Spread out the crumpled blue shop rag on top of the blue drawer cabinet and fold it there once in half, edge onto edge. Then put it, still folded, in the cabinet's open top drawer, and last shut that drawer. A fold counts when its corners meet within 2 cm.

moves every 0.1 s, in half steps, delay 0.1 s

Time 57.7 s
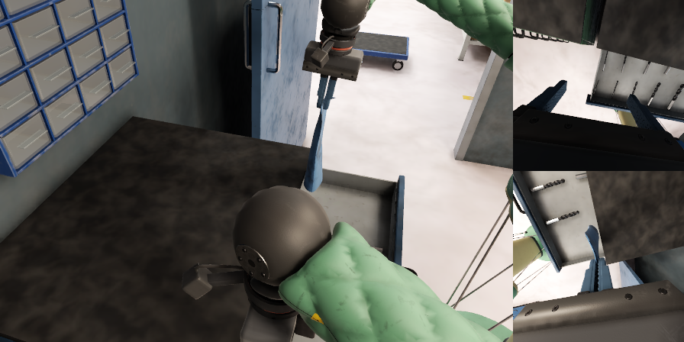C539 R541610441492600502405492530003e605559552 L510621308500600500530500595110e611596237

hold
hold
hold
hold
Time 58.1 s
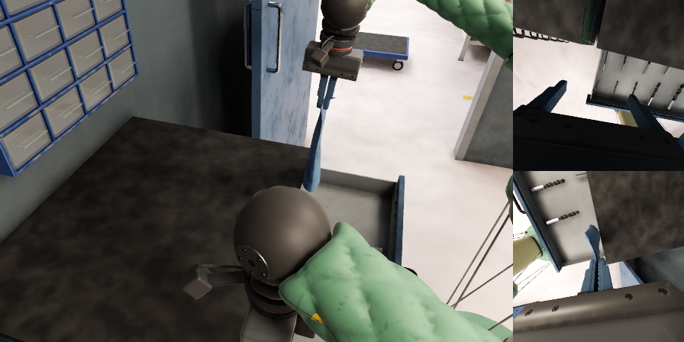C539 R541610441492600502405492530003e605559552 L510621308500600500530500595110e611596237

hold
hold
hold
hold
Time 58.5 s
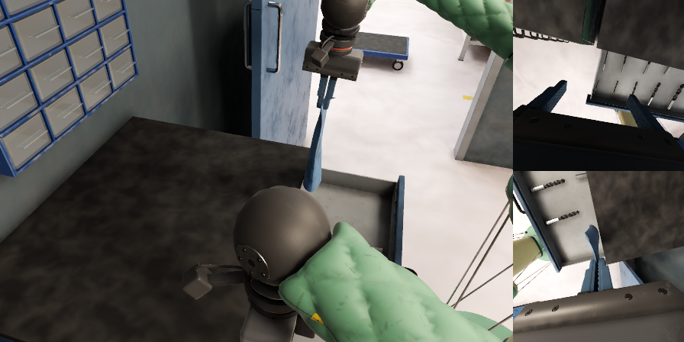C539 R541610441492600502405492530003e605559552 L510621308500600500530500595110e611596237

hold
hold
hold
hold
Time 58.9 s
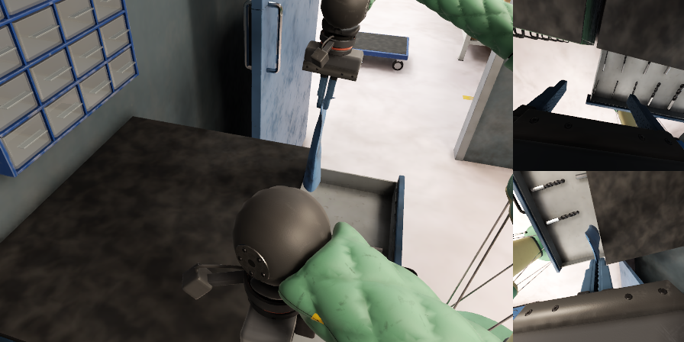C539 R541610441492600502405492530003e605559552 L510621308500600500530500595110e611596237

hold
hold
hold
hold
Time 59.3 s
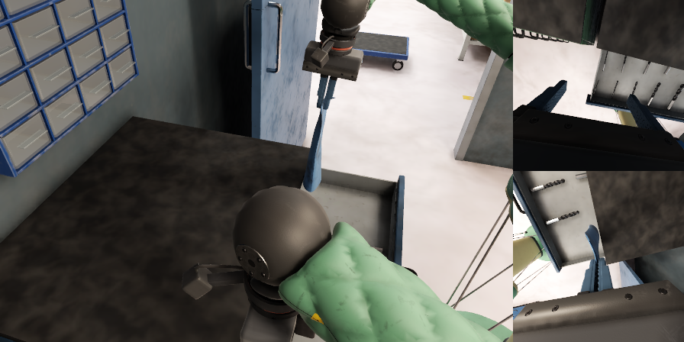C539 R541610441492600502405492530003e605559552 L510621308500600500530500595110e611596237

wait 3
R493538505
R482578508
R479598509e472554497
R488594505501500503500e476546494
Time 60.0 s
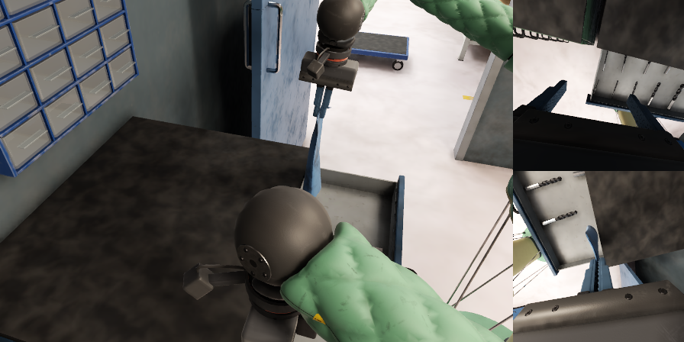C539 R538621442492600503405492530003e602567552 L510621308500600500530500595110e611596237

R520586497502500508500e485538499
R550574488504500514500e491526500
R564564482505500516500e490518497
R570564479505500516500e488518493
